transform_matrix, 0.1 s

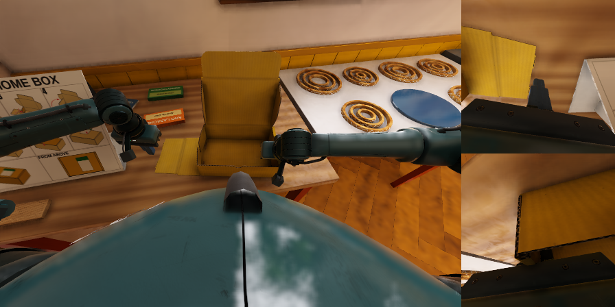R 439 -124 22, 50 1 -86, -2 100 0, 9. L 416 285 44, 16 5 -99, 0 100 5, 0. Base. Head 3 55. Camera 100 5 490, 58 3 -81, 5 -100 0
right matrix: -0.864 -0.021 0.503 0.439 -0.017 1.000 0.012 -0.124 -0.503 0.002 -0.864 0.022; gripper: 0.009
left matrix: -0.987 0.005 0.159 0.416 0.013 0.999 0.048 0.285 -0.159 0.049 -0.986 0.044; gripper: 0.000
base: 0.000 0.000 0.000
head: 0.051 0.953

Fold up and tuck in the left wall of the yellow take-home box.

right matrix: -0.846 -0.022 0.533 0.443 -0.022 1.000 0.007 -0.127 -0.533 -0.005 -0.846 0.014; gripper: 0.000
left matrix: -0.986 -0.038 0.161 0.418 -0.029 0.998 0.059 0.289 -0.163 0.054 -0.985 0.041
